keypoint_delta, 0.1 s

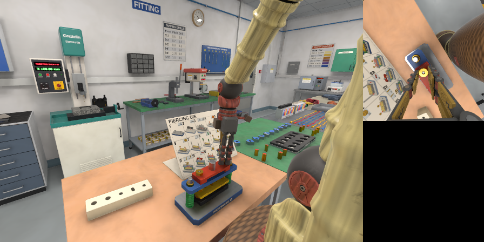R 170 333 586, -1 100 0, 10 0 -100, 26. Base. Camera 496, 0 29 96, 100 -1 0

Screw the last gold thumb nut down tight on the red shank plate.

R500500499514501474490501529 B500500500
